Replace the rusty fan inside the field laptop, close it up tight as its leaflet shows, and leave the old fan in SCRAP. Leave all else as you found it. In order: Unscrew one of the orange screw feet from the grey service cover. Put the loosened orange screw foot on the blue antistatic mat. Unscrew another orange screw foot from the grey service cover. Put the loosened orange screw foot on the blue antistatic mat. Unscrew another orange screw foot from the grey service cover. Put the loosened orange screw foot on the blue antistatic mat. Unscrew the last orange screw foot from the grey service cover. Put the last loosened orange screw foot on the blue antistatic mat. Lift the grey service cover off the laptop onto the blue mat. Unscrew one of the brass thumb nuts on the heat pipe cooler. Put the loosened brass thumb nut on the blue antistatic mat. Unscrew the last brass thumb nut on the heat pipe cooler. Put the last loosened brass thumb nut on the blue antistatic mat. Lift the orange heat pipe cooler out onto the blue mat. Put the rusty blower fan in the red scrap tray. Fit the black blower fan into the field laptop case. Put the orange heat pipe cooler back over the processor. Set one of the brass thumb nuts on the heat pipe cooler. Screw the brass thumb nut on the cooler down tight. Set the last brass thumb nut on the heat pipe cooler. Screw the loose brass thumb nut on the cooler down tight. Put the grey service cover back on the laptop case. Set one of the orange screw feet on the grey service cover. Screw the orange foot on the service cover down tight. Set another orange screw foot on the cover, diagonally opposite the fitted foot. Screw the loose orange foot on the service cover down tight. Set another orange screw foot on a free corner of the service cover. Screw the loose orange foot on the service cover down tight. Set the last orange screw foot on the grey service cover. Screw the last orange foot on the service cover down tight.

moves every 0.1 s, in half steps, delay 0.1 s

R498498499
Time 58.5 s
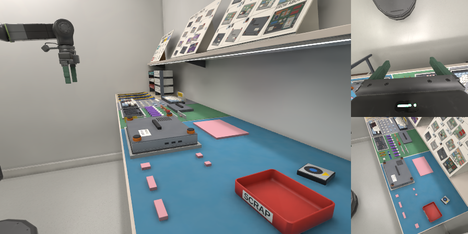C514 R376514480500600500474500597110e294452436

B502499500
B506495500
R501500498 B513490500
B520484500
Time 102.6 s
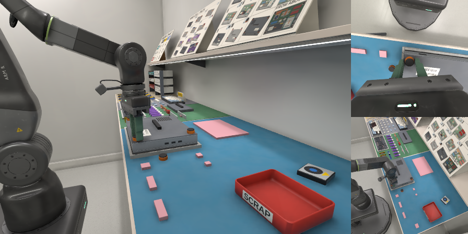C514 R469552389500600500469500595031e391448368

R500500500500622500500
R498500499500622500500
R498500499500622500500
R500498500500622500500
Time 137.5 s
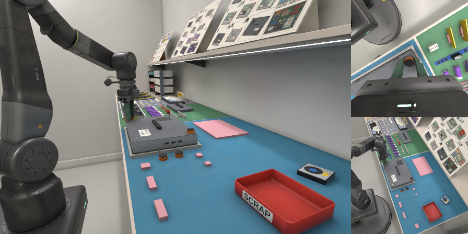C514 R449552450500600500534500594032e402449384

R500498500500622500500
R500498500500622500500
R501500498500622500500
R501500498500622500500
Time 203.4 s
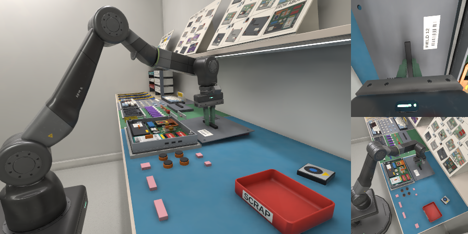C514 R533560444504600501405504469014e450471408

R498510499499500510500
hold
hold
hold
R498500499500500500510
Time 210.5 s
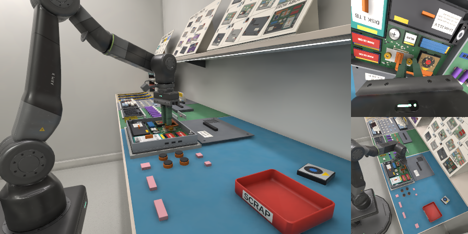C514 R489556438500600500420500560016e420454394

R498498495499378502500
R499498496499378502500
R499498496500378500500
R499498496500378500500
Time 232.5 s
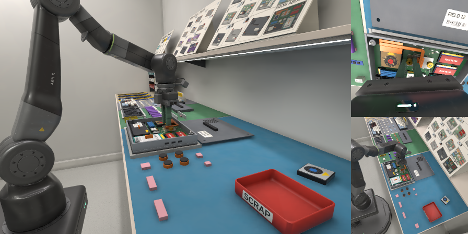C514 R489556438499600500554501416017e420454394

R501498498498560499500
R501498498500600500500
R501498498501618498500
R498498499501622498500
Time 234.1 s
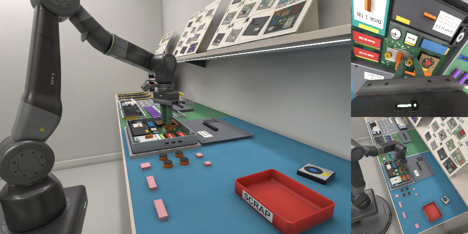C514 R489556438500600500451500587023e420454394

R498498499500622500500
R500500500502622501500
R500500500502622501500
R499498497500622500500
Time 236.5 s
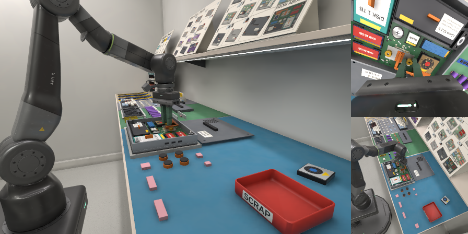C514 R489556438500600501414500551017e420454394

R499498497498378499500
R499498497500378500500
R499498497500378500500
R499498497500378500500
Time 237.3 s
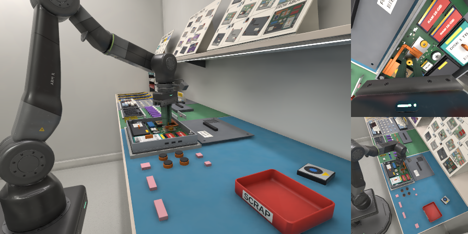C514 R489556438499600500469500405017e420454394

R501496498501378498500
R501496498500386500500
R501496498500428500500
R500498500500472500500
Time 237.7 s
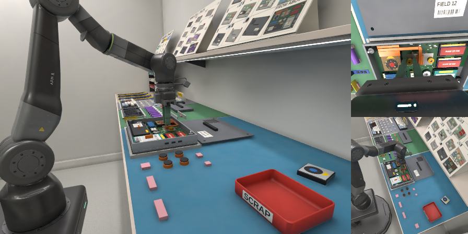C514 R489555438500600500550500413017e420454394

hold
hold
R501480498501532498500
R502464494501564498500
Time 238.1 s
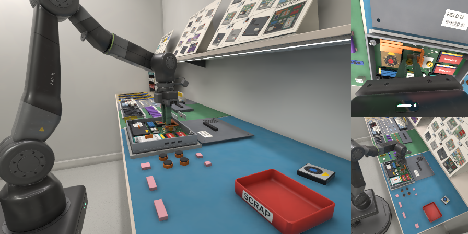C514 R489555438500600500552500415017e419453393

R516456474500584500500
R535462451500592500500
R554474426500596500500
R566488411500596500500
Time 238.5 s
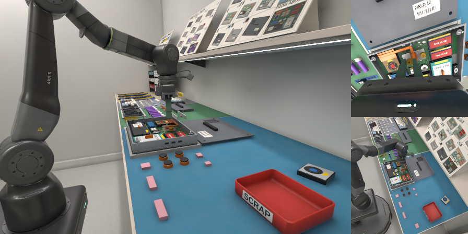C514 R494547431500600500492500400017e420453389

R573496403500594500500
R574498401498594499500
R572500400498596499500
R570504404498596499500
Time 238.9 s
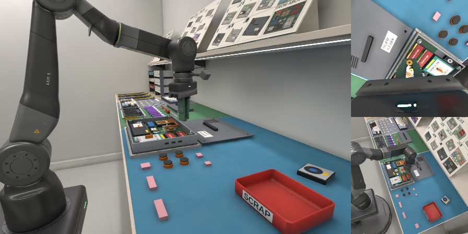C514 R510546411500600500429500429017e428454386

R561520418500594500500
R549538435500594500500
R531552456498596499500
R518558474498596499500
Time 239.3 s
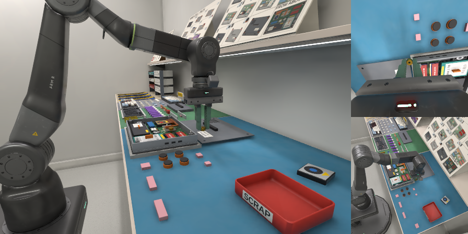C514 R522551394500600501400500492017e438458384

R507554487499596497500
R501544496501588498500
R498528499500558500500
R498518499500524500500
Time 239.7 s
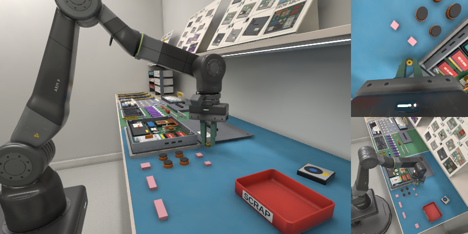C514 R524562392500600500416500554017e442460384

hold
hold
R497498501
hold
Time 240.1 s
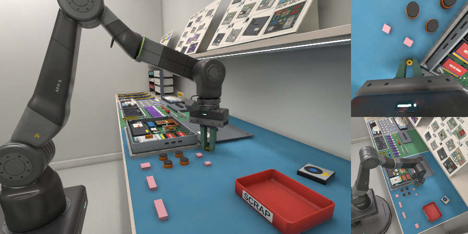C514 R524564392500600500419500559017e443460385

hold
hold
R498498499500500500510
R498498499500500500507
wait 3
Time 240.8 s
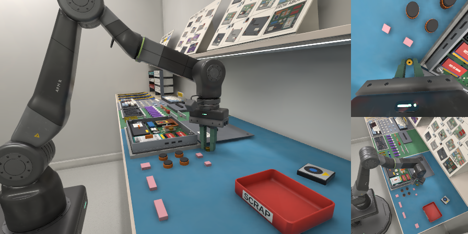C514 R523564392500600500419500559024e443460385

hold
R498490499500516500500
R498474499500544500500
R497452503500570500500
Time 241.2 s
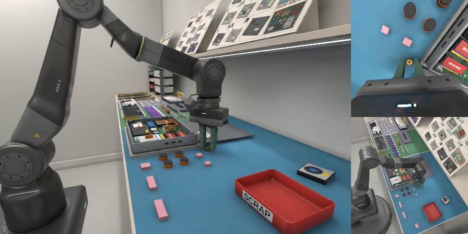C514 R523562392500600500428500570024e442460384

R491432507500584500500
R476424525500590500500
R453430549500592500500
R433452569500592500500
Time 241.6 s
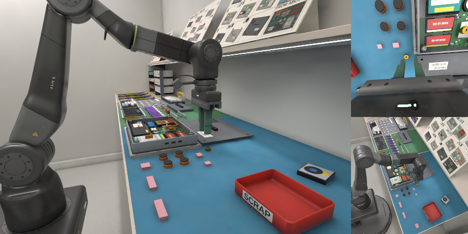C514 R518547398500600500484500599024e433456384

R420482580500592500500
R420504582502592501500
R426510576502592501500
R437514564500592500500
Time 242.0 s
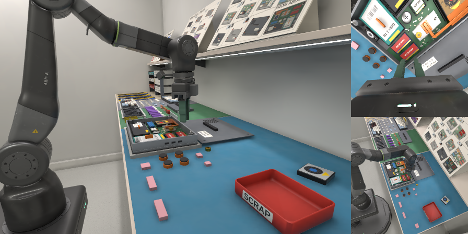C514 R502546415500600500549500587024e421453386

R446522555500592500500
R462530540502592501500
R477536522502592501500
R490534509502574501500
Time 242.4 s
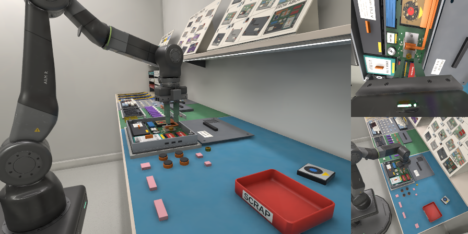C514 R494552423500600500593500537024e419452388

R497526503500542500500
R498514499501518498500
hold
R499500497
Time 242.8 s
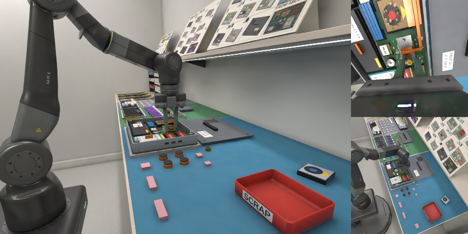C514 R493556424501600500598499517024e420453389

hold
hold
R500498500499494502485
R500498500499482502500
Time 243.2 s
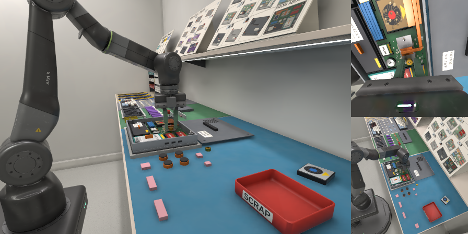C514 R493556424500600500598500519024e420453389

R500498500500442500500
R498498499501402498500
R500498500500382500500
R501498498500378500500
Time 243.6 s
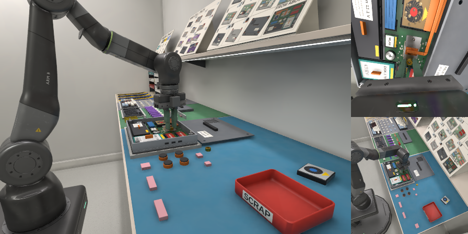C514 R493556424500600500570500572016e420453389

R501498498502378501500
R501498498500378500500
R500498500500378500500
R500498500500378500500
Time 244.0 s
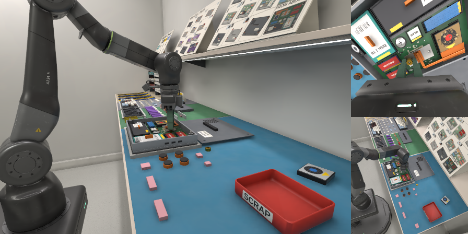C514 R493556424500600500487500599016e420453389

R500498500500378500500
R500498500500378500500
R500498500500378500500
R500498500500378500500
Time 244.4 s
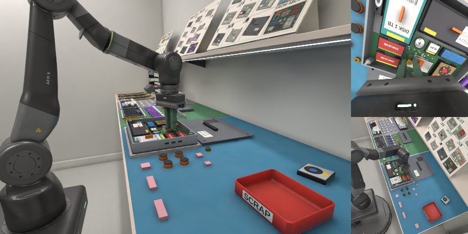C514 R493556424500600500415500552016e420453389

R500498500502378501500
R500498500502378501500
R500498500500378500500
R500498500500378500500
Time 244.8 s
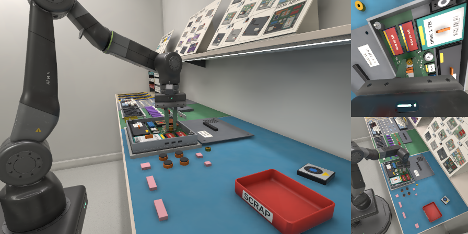C514 R494556424500600500406500466016e420453389

R500498500500378500500
R498498499502378501500
R498498499502378501500
R498498499500378500500
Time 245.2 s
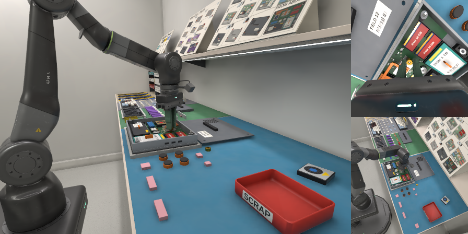C514 R494556424500600500468500405016e420453389

R498498499500376500500
R498498499500386500500
R498498499500428500500
R498498499500472500500
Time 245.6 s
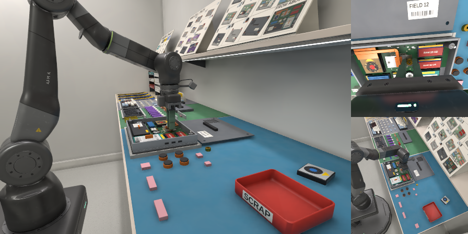C514 R494556424500600500541500409016e420453389

hold
hold
R498498499500508500510
R498498499500520500506
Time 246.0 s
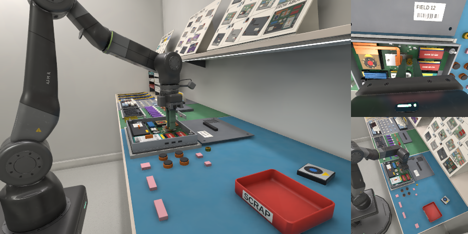C514 R494556424500600500542500409016e420453389

R498498499500558500500
R498498499500598500500
R501498498500618500500
R501498498500622500500
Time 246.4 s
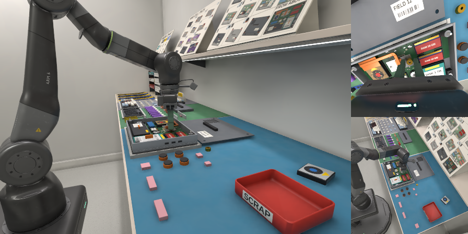C514 R494556424500600500482500402022e420453389

R498500499500622500500
R498500499500622500500
R498500499500622500500
R498498499500622500500
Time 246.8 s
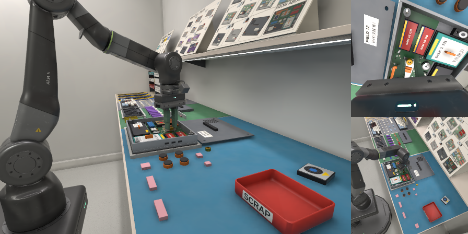C514 R494556424500600500412500453022e420453389

R498498499500622500500
R501500498500622500500
R501500498500622500500
R498500499500622500500
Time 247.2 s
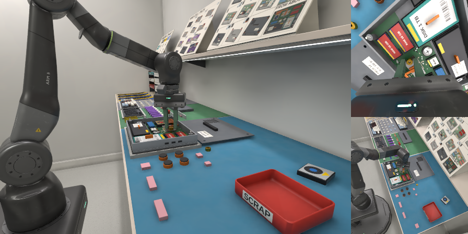C514 R494556424500600500408500539022e420453389

R498498499500622500500
R498498499500622500500
R498498499500622500500
R498500499500622500500
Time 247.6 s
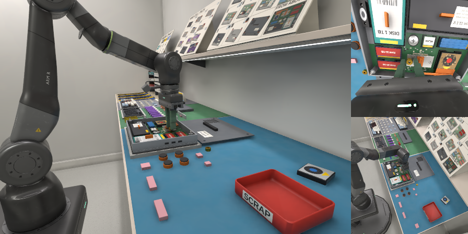C514 R493556424500600500473500596022e420453389

R501500498500622500500
R501500498500622500500
R498498499500622500500
R498498499500622500500
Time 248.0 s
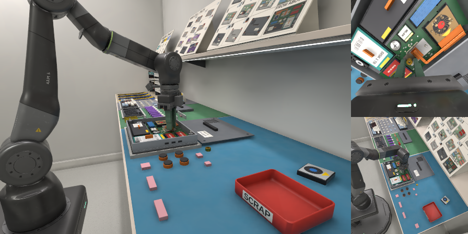C514 R494556424500600500559500581022e420453389

R498498499500622500500
R500500500500622500500
R500498500500622500500
R498498499500622500500
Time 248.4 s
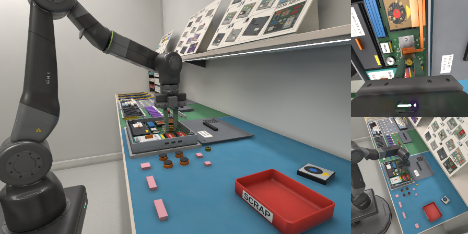C514 R494556424500600500600500505022e420453389

R499498497501622498500
R499500497501614498500
R498500499500572500500
R498500499500526500500
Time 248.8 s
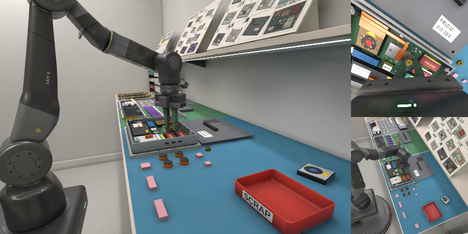C514 R493556424500600500576500435022e420453389

R500498500500504500500
hold
R498498499500498500490
R498500499500494500500
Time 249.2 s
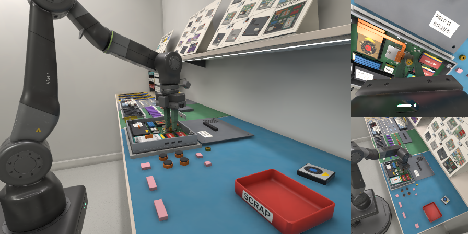C514 R493556424500600500575500434022e420453389

R498500499500482500500
R501500498500442500500
R498498499500402500500
R498498499500382500500
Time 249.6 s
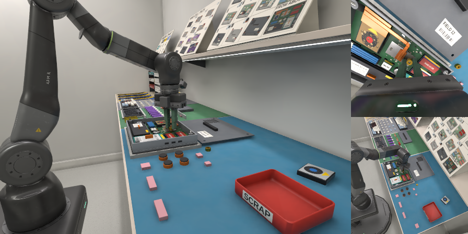C514 R493556424500600500595500469017e420453389

R498498499502378501500
R498498499502378501500
R501498498500378500500
R501498498500378500500
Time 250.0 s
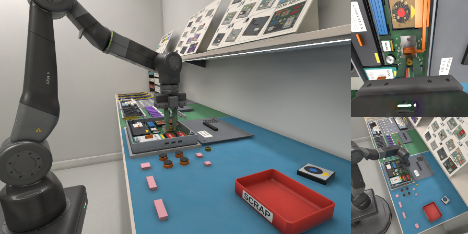C514 R493556424500600500584500554017e420453389

R500498500500378500500
R500498500500378500500
R500498500500378500500
R500498500500378500500
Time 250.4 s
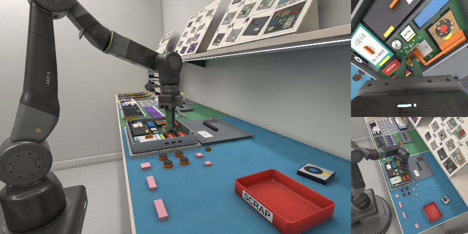C514 R493556424500600500510500599017e420453389

R500498500501378498500
R500498500501378498500
R500498500500378500500
R500498500500378500500
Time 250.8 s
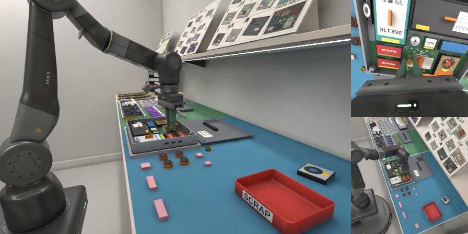C514 R493556424500600500429500570017e420453389

R500498500500378500500
R500498500502378501500
R500498500502378501500
R500498500500378500500
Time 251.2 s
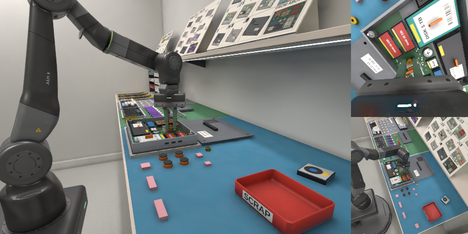C514 R493556424499600500401500488017e420453389

R500498500501378498500
R500498500501378498500
R498498499500378500500
R498498499500376500500
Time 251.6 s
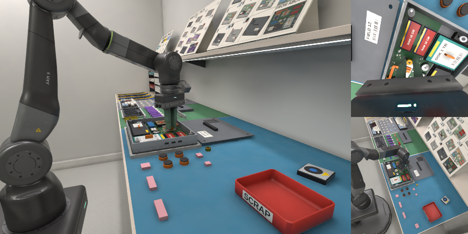C514 R493556424500600500447500415017e420453389

R498498499502378501500
R498498499502378501500
R498498499500386500500
R498498499500428500500
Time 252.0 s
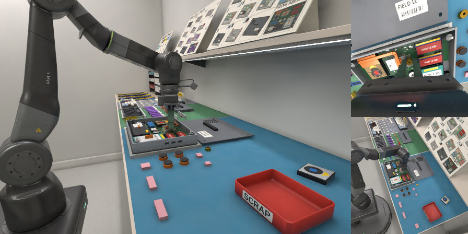C514 R493556424500600500532500405017e420453389

R498498499500472500500
hold
hold
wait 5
R498496499500506500510
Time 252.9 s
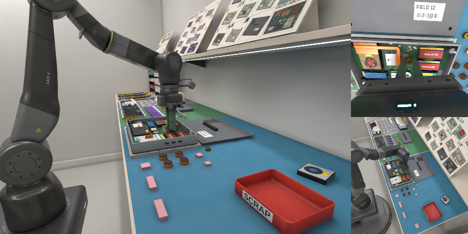C514 R493556424500600500543500410017e420453389

R498496499500520500506
R498496499500560500500
R498496499500598500500
R498498499500618500500
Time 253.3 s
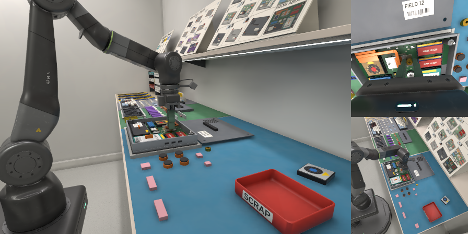C514 R493555424500600500504500400023e420453389

R498500499500622500500
R498500499500622500500
R498500499500622500500
R499500497500622500500
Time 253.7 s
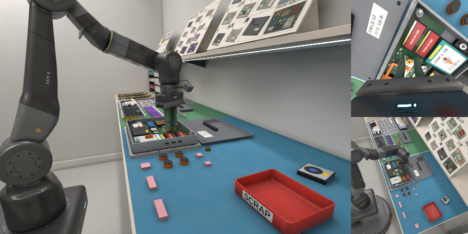C514 R493555424500600500424500435023e420453389

R499500497500622500500
R500500500500622500500
R500500500500622500500
R498500499500622500500
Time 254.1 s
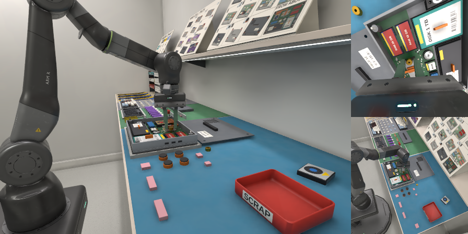C514 R493556424500600500402500518023e420453389

R498498499500622500500
R498498499500622500500
R499498497500622500500
R499500497500622500500
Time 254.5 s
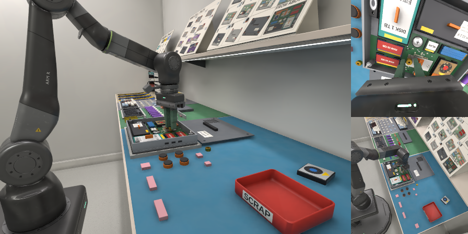C514 R493556424500600500453500588023e420453389

R498500499500622500500
R500500500500622500500
R500498500502622501500
R499498497502622501500
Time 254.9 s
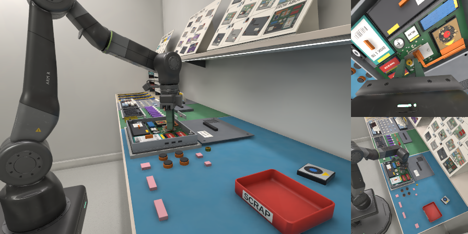C514 R493556424500600500539500592023e420453389

R499498497500622500500
R498500499500622500500
R500500500500622500500
R498498499500622500500
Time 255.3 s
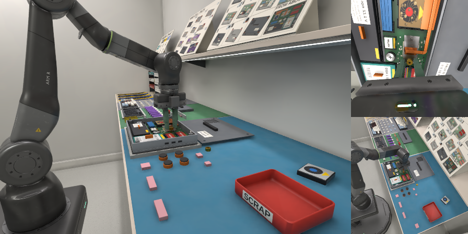C514 R493556424500600500596500527023e420453389

R498498499500622500500
R498498499500622500500
R500500500500614500500
R500500500500572500500
